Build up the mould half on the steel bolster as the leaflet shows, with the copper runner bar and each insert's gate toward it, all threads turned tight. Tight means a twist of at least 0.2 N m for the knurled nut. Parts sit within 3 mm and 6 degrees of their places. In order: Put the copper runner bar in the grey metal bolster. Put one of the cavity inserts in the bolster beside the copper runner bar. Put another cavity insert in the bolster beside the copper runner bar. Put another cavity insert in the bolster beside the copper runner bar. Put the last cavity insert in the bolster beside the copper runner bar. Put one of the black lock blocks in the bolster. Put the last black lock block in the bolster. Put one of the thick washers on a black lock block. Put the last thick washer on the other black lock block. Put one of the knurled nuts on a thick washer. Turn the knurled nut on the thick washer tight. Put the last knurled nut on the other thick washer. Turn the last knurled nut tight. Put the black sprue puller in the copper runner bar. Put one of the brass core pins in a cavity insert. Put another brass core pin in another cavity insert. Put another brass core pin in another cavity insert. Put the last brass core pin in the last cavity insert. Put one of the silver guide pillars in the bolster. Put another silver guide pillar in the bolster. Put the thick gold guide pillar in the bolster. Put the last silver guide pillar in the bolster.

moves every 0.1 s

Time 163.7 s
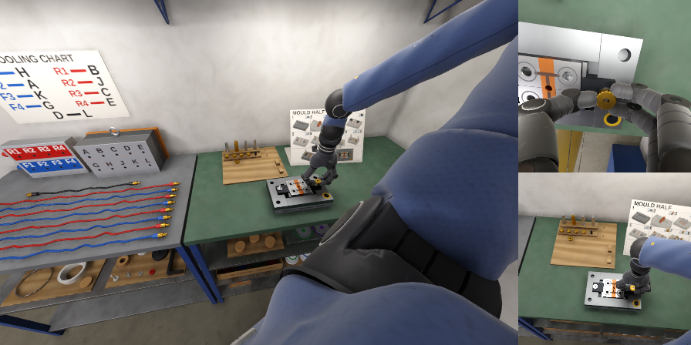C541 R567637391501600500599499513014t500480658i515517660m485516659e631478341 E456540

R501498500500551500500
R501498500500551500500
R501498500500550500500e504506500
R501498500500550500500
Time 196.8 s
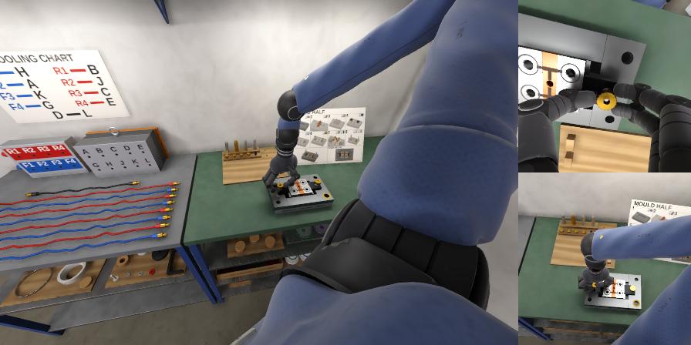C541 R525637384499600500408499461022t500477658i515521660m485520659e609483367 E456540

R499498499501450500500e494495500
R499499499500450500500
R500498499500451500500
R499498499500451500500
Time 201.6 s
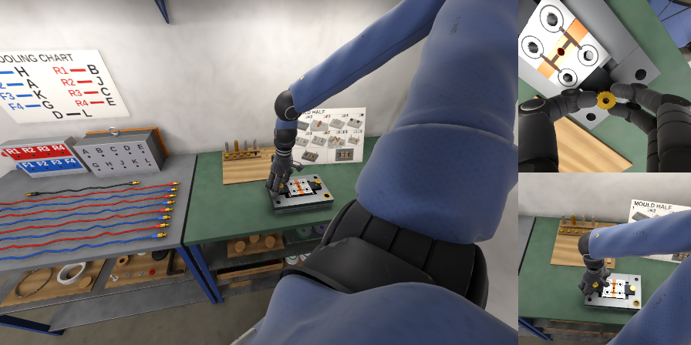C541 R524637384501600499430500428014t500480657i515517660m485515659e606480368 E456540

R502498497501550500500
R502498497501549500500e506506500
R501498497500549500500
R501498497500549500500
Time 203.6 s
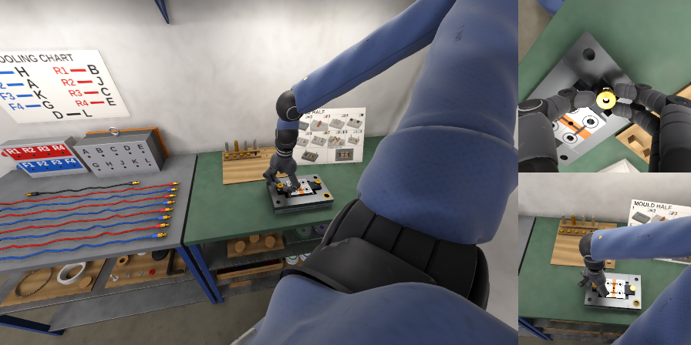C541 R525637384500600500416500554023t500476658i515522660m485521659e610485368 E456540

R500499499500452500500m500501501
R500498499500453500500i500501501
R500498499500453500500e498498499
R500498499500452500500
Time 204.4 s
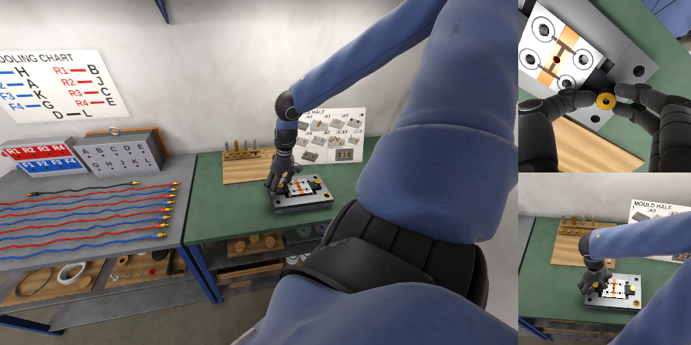C541 R524637384501600499434500425024t500476658i515523660m485522660e606481368 E456540

R499498499500451500500
R499498498500451501500e497497499
R499499498500450501500
R500498499500450500500
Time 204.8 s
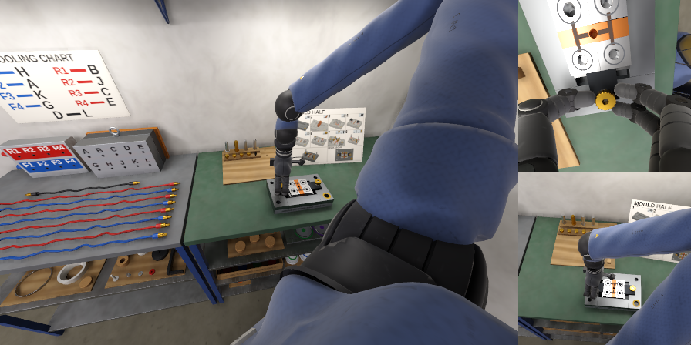C541 R524637384501600499501499400024t500476658i515523660m485522660e604478367 E456540

R499498499500450500500
R499498499500451500500e497497500
R499499498500451500500
R499499498500450500500e497497500
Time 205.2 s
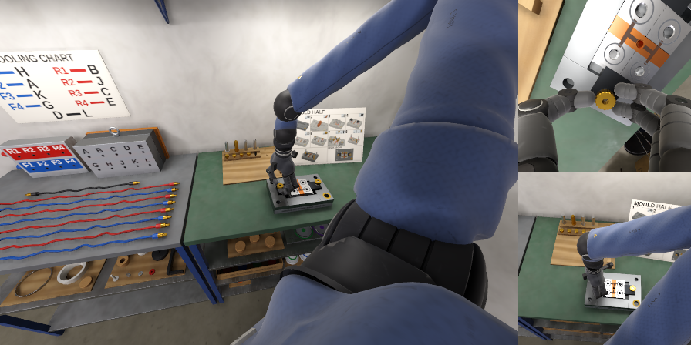C541 R524637384501600500567499426024t500476658i515523660m485522660e602476367 E456540

R500499498500450501500
R500498498500451501500e500498499
R500498498500451501500
R500499498500451500500
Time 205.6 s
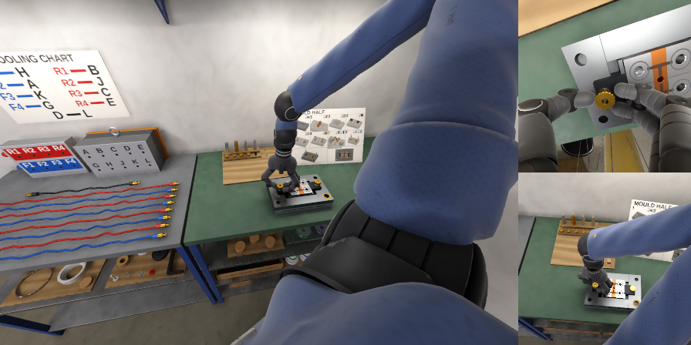C541 R524637384500600500600500490024t500476658i515523660m485522660e600475367 E456540

R500499498500451500500e498499499
R500498498500452500500
R500498497500452500500
R500498497500452501500e500499499
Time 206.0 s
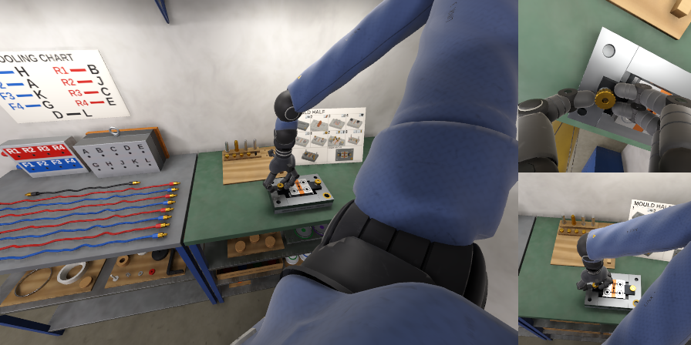C541 R524637384501600500582499558025t500476658i515523660m485522660e599473366 E456540

R501499498500453501500t500505501i500495500m500495500
R501499499500452500500t500505500
R500499498500453500500t500501500i500495500m500495500
R500498499500466500500i500499500m500495500e499499500
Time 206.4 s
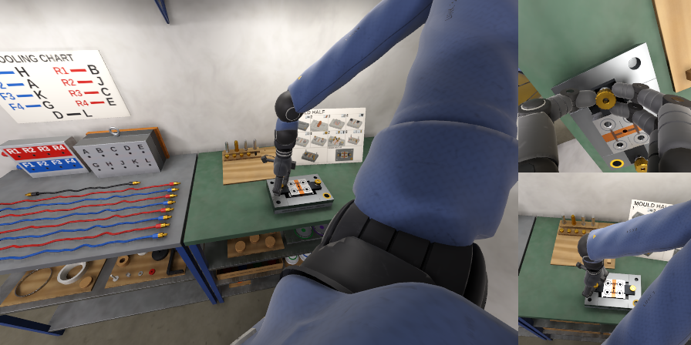C541 R524637384500600500527500596019t500478659i515519661m485518660e598472366 E456540

R500498499500485500500t500501499i500498499m500499499
Rt500508496i500493497m500495497
Rt500515492i500488494m500490494
Rt500513493i500489494m500491495
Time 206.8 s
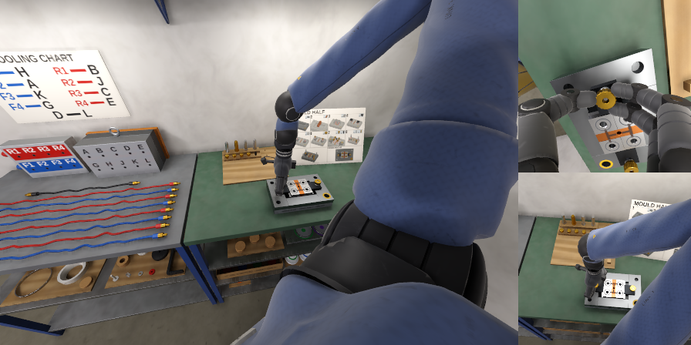C541 R524637384500600500521500598016t500479658i515518660m485516660e597471366 E456540

R500498499500514500500t500513493i500489494m500490495
R500498499500533500500i500489495
R499498499500545500500t500514493m500490495e505505501
R499498499501548500500t500516492i500487494m500488495
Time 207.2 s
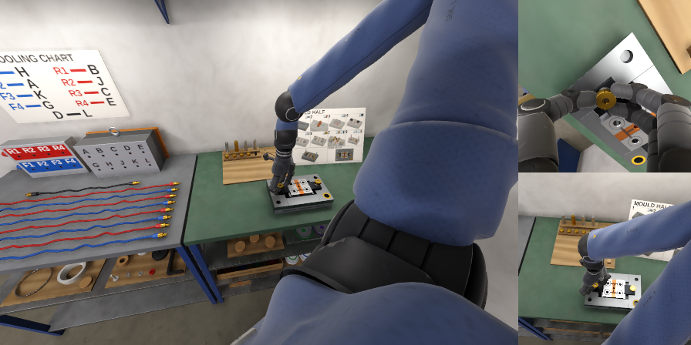C541 R524637384500600500565500576015t500479658i515517660m485515659e598472366 E456540

R499498500501548500500t500517491i500486493m500487494
R500498500500547500500m500487493
R500498500500548500500t500517490e503505502
R500498500500548499500
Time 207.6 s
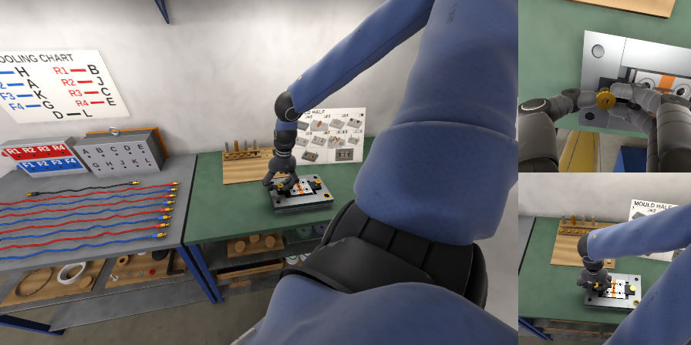C541 R524637384501600501599499517014t500480658i515517660m485515660e600474367 E456540

R500498500500548499500
R501498500500550500500e507506501
R501498500500550500500
R501498500500549500500
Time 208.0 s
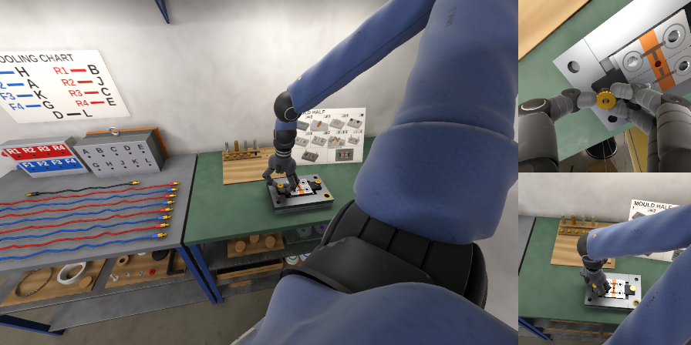C541 R524637384501600500585499447014t500480658i515517660m485515660e601476367 E456540

R501498500500550500500
R502498500501550500500e506506500
R502498499500550499500
R502498499500550499500
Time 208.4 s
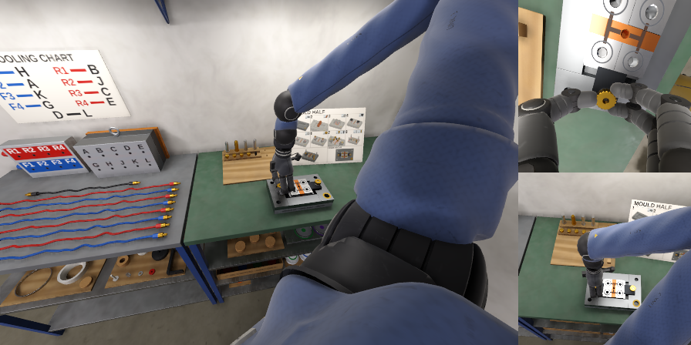C541 R524637384501600499527499404014t500480658i515517660m485515660e603477368 E456540

R502498499500550500500e507507500
R502498499500549500500
R502498498500550500500
R502498498500550499500
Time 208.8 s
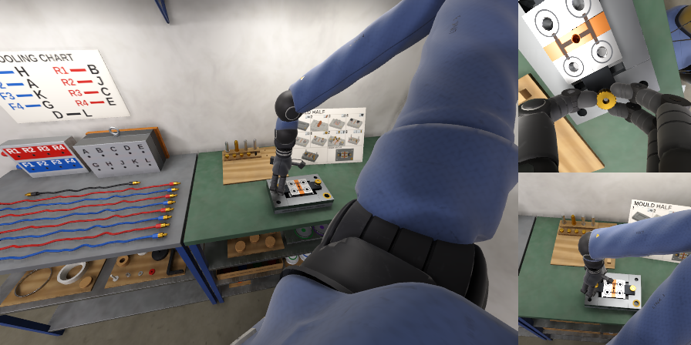C541 R524637384500600499456499410014t500480658i515517660m485515660e605480368 E456540

R502498498500550499500e506506501
R501498498500550500500
R501498497501549500500
R501498497501548500500e506505500
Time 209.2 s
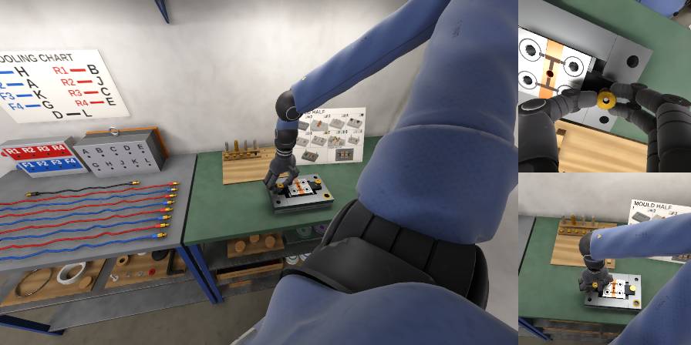C541 R524637384500600500407500462014t500480658i515517660m485515660e608482368 E456540

R501498497500548499500
R501498497500548499500
R500498497500547500500
R500498497500547500500e507507500
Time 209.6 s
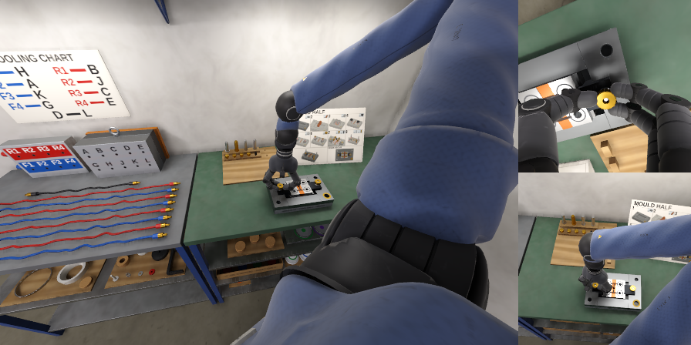C541 R525637384500600500405500531014t500480658i515517660m485515660e609484368 E456540

R500498497500548500500
R499498498500548500500t500510495i500491495m500492496
R499498498500548500500t500502499i500498499m500498499e504505501
R500498498500547499500t500499500i500501500m500501500
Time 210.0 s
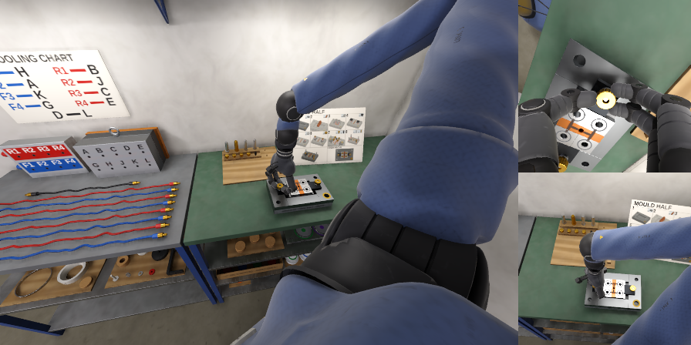C541 R524637384500600500448500585016t500479659i515518660m485516660e610485368 E456540

R499498498500532499500t500498500i500502500m500502500
R499499498500513500500t500497500i500503500m500503500
Rt500497500i500503500m500503500
Rt500497499
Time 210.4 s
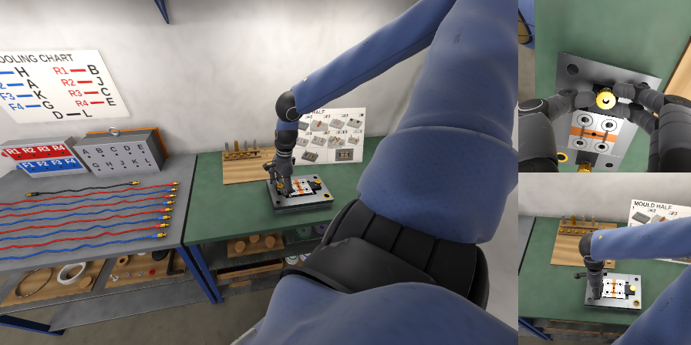C541 R524637384500600500466500594022t500476659i515521661m485519660e610486369 E456540

R500498499500498500500t500499499m500502499
R500498499500484500500i500501500m500503500
R500498499501466500500t500501500
R500499499501455500500t500501501e499498499
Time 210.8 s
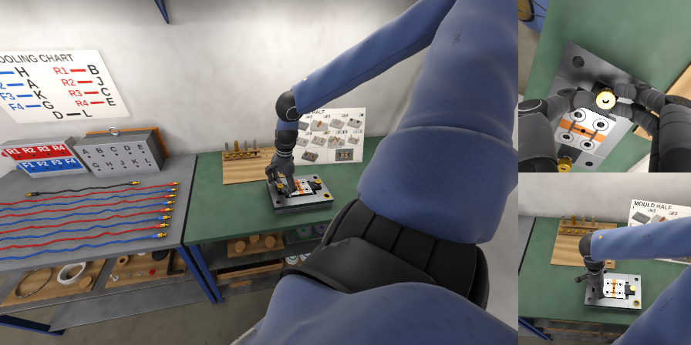C541 R524637384500600500444500583025t500475658i515522661m485522660e610486368 E456540

R501499499500452500500
R501498499500452500500
R500498499500452500500i500500499e498497500
R500499499500453500500
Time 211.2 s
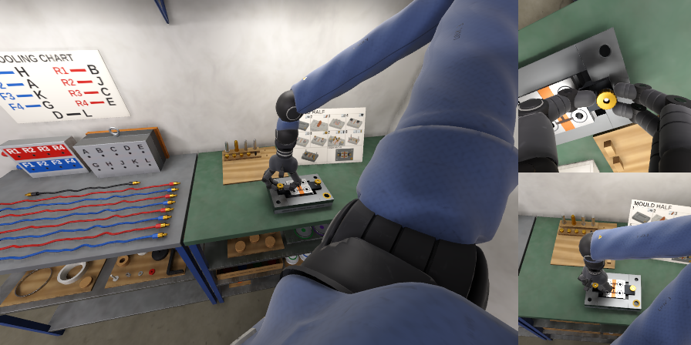C541 R525637384500600500402500518024t500476659i515522660m485522660e609484368 E456540

R499499499500452500500
R500499499500452500500e498498500
R500498500500453500500
R500498499500452500500
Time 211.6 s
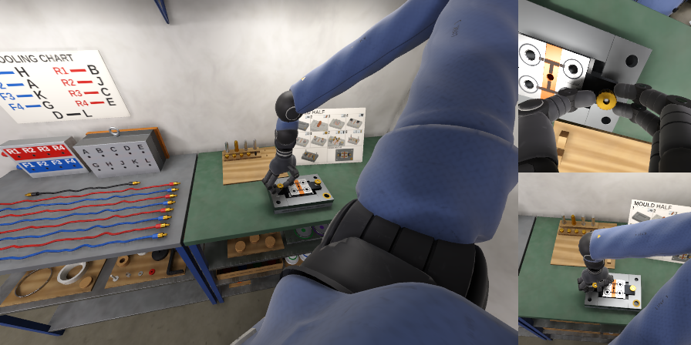C541 R525637384500600499413500450024t500476659i515522660m485522660e607482368 E456540

R499498499500451500500e497497500
R499498499500450500500
R499498499500450500500e496497500
R499499499500450501500
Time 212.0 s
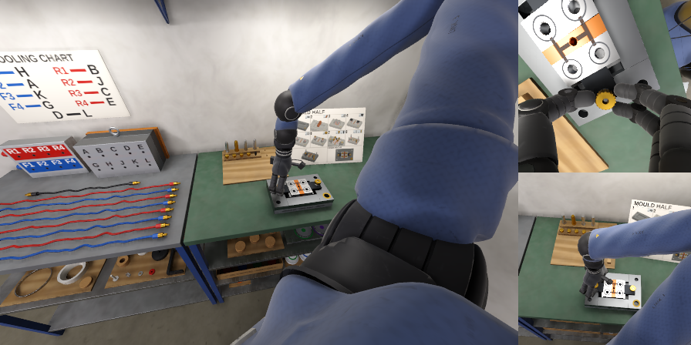C541 R524637384501600500469500405024t500476659i515522660m485522660e605480368 E456540

R500499499500450501500e497498499
R500499499500451500500
R499498499500451500500
R498498498500450500500
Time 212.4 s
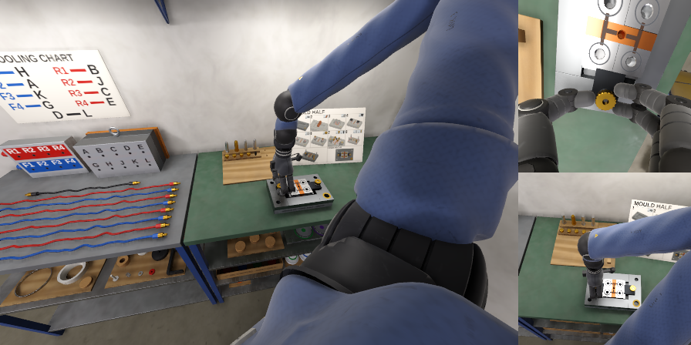C541 R524637384501600500541499409024t500476659i515522660m485522660e603478368 E456540

R499498498500451500500e497497500
R500498498500451500500
R500499498500450501500e499498499
R499499498500450501500
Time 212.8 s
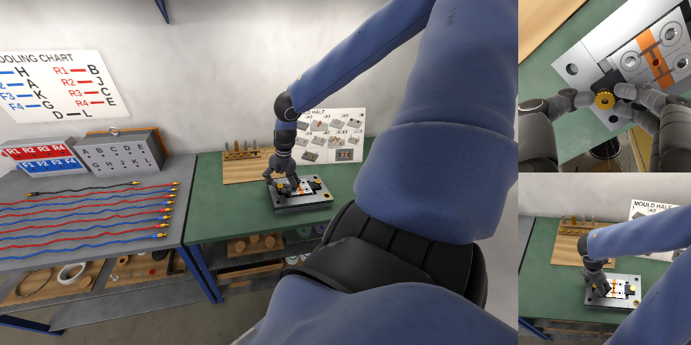C541 R524637384501600500587499451024t500476659i515522660m485522660e601476367 E456540

R500498498500451500500
R500498498500451500500e499499499
R500498498500451501500
R500498498500452501500e500499498
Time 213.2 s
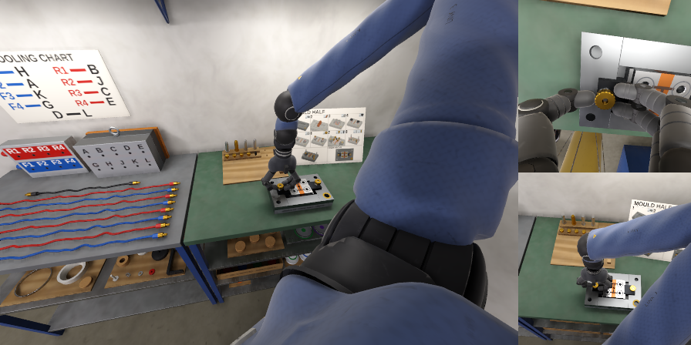C541 R524637384500600500596500530024t500476659i515522660m485522660e600474366 E456540

R501499498500453500500
R500499498500452500500
R500499498500452500500t500501500i500495500m500495500e500500500
R501498498500453500500
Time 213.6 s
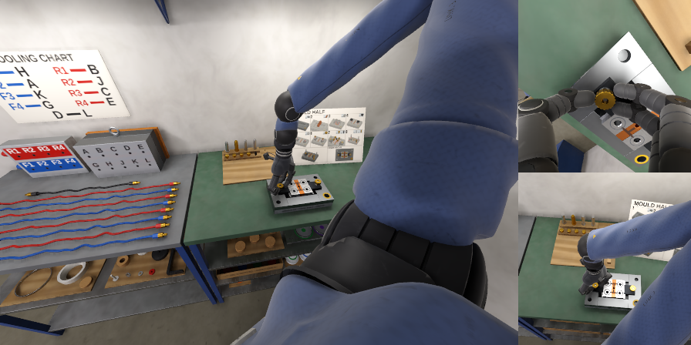C541 R524637384501600500554499584022t500476659i515520660m485521660e598472366 E456540

R501498498500455500500m500495500e499499499
R500498498500470501500i500500501m500495500
R500499498500488500500i500501500m500495500
R500499498500498500500t500502499i500498499m500499499
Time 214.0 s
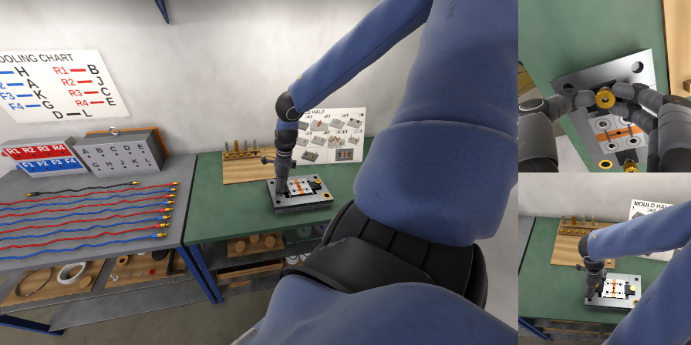C541 R524637384500600500520500598019t500476659i515520661m485516661e598471365 E456540

Rt500508496i500492497m500495497
R499499498500503500500t500514492i500487494m500490494
R499498499500518500500
R499498499500536500500t500512494i500489495e503504502
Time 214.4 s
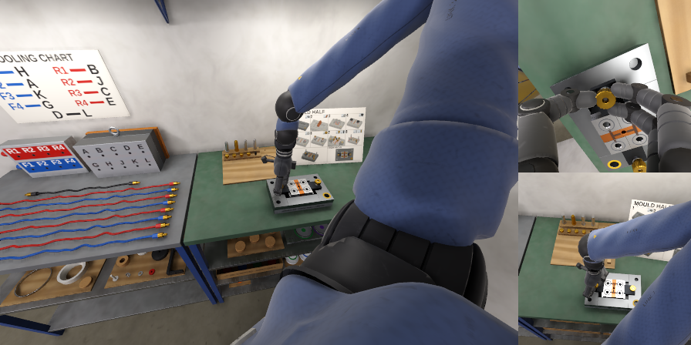C541 R524637384500600500538500593015t500479658i515517660m485515659e598472366 E456540

R499498499500545500500t500512494i500488495m500490496
R499498499501548499500t500514493i500487494m500489495
R499498500501548499500t500516491i500486493m500488494
R499498500500547500500t500517491i500485493e504505502
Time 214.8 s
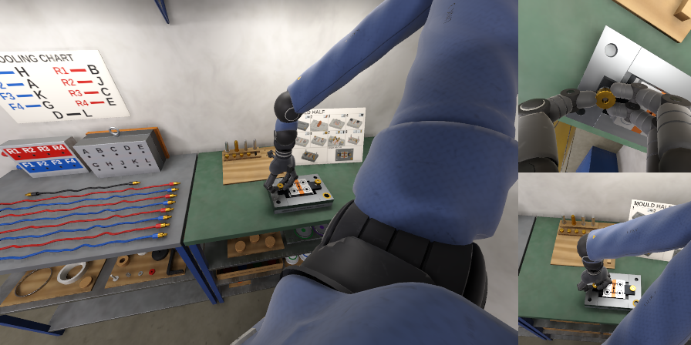C541 R524637384501600500588499547014t500479658i515517660m485514659e599473367 E456540

R499498500500548500500
R499498500500549500500
R500498501500549500500e506506501
R501498501500549500500
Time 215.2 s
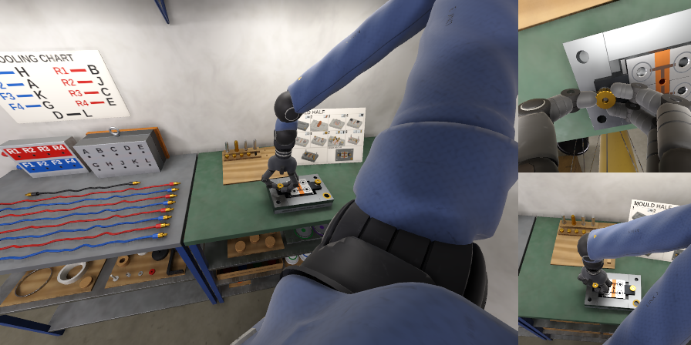C541 R524637384500600500598500478014t500479658i515517660m485514659e600475367 E456540

R501498501501550499500
R501498501500550499500
R501498501500550500500e506506501
R502498500500550500500
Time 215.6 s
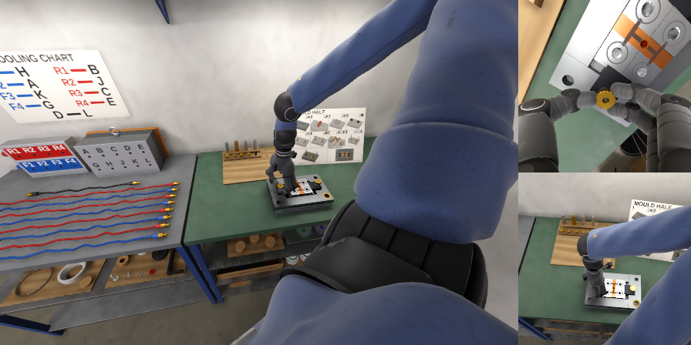C541 R524637384501600500565499424014t500479658i515517660m485514659e602477368 E456540

R502498500501550500500
R502498500500550499500e507507501
R502498499500550500500
R502498499500550500500e507506500
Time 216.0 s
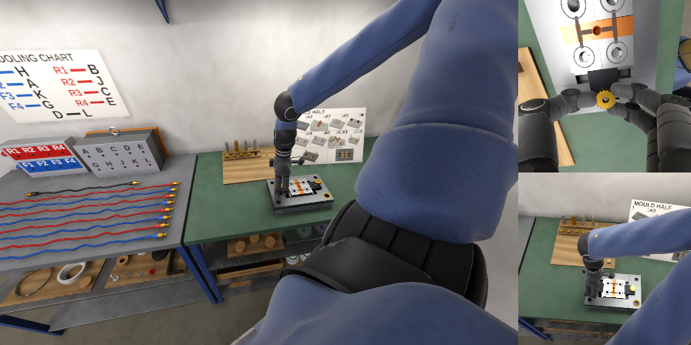C541 R524637384500600500488500401014t500479658i515517660m485514659e604479368 E456540

R503498499500550500500
R503498498500550499500
R502498498500550499500
R502498498500549500500e507506499
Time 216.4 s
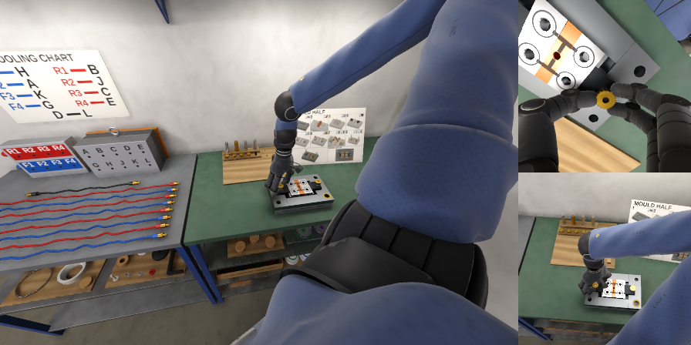C541 R524638384501600499424500435014t500479658i515517660m485514659e606481368 E456540

R502498497501549500500
R502498497501548500500
R501498497500548500500i500484491
R501498497500548500500e506507501
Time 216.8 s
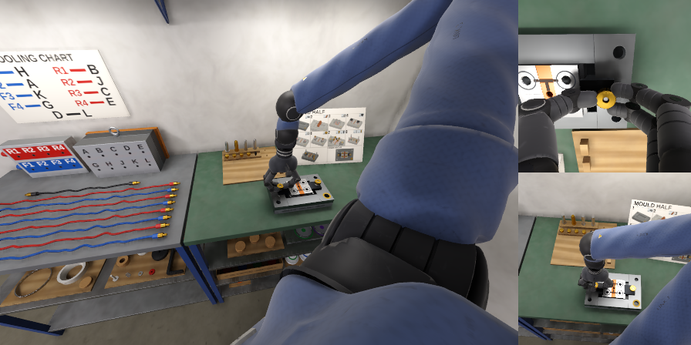C541 R524637384500600499400500500014t500480658i515517660m485514659e609483368 E456540

R501498497500548499500
R500498496500548499500
R500498497500548499500
R500498497501547500500t500508496i500492496m500494497e504506500
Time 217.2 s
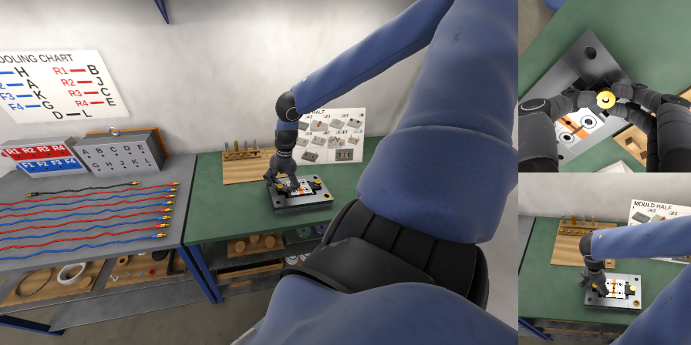C541 R525638384500600499424500565014t500479658i515517660m485514659e610485368 E456540

R499498497501547500500t500501500i500499500m500499500
R499498497500544500500t500499500i500501500m500501500
R499499498500529500500t500497500i500502500m500502500
Rt500496499i500503499m500503499
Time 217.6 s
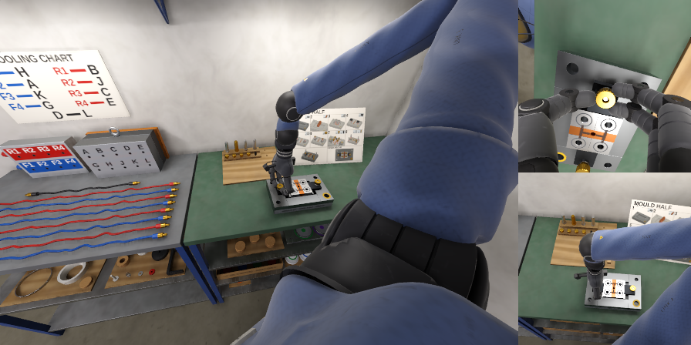C541 R524637384500600500466500594019t500477659i515520661m485517660e611487369 E456540

Ri500503499m500503499
Ri500503500m500503500
R500498498500497500500t500501500m500502500
R500498498500480500500t500501500e499498499
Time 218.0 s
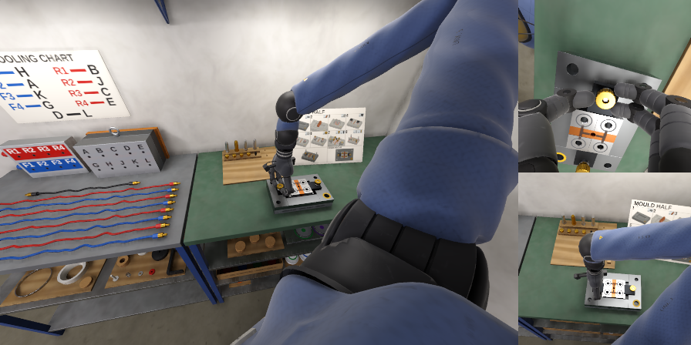C541 R524637384500600500464500593024t500474658i515522660m485519660e611487369 E456540

R501499499500462500500
R501499499500454500500
R500499499500453500500m500502500e499499500
R500498499500452500500
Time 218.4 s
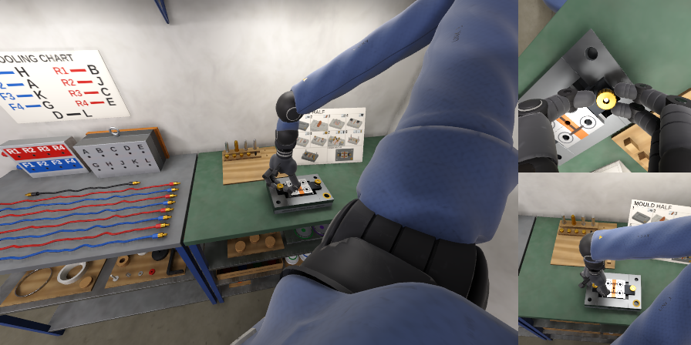C541 R525638384500600500412500548024t500475658i515523660m485521660e609485368 E456540

R500498499500452500500
R500498499500452500500e498498499
R500499500500453500500
R500499500500453500500t500501501e497497500
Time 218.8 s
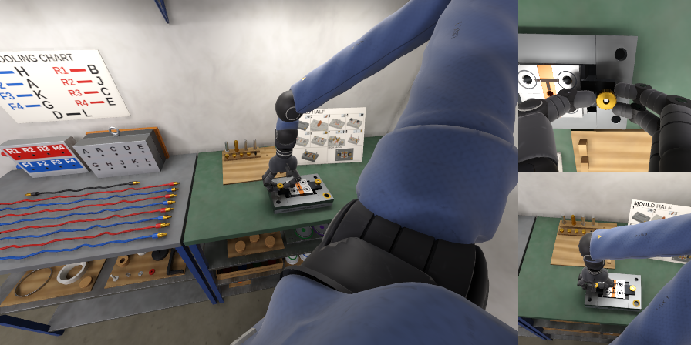C541 R525637384500600499401500488025t500475658i515523660m485522660e608483368 E456540

R500498499500453500500
R500498499500451500500m500501500
R499498499500451501500e498498500
R499499499500451501500
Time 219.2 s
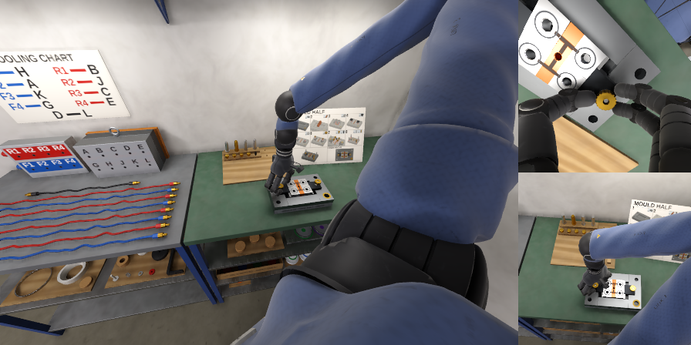C541 R525637384500600499439500421024t500476659i515523660m485522660e606481368 E456540

R499498499500450500500
R499499499500450500500e496497500
R499498499500450500500
R499499499500451500500
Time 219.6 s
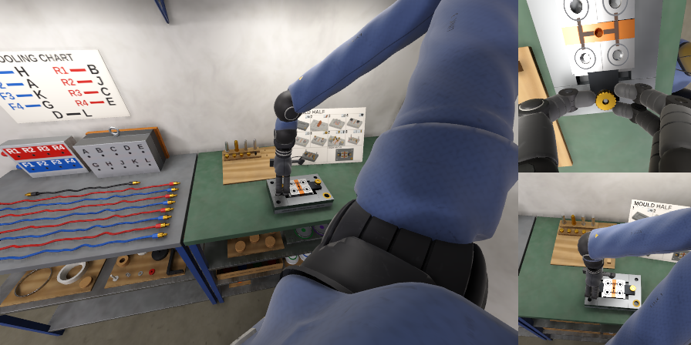C541 R524637384501600499509499400024t500476659i515523660m485523660e603478368 E456540

R499498498500451501500e498498500
R500499498500450501500
R500498498500450500500
R499498498500451500500e498498500
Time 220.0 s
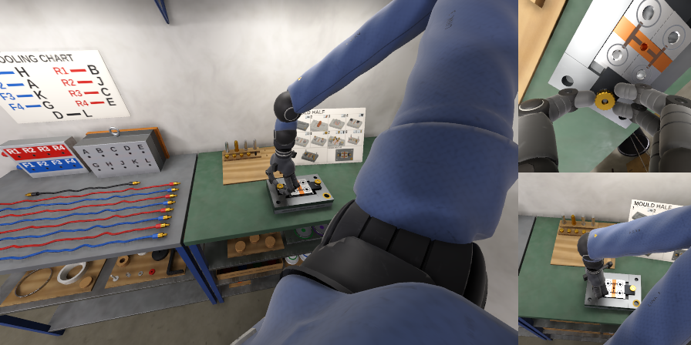C541 R524638384501600500573499431024t500476659i515523660m485523660e601477368 E456540

R499498498500451501500
R500499498500450501500t500500499e499498499
R500499498500450501500
R500498498500451500500
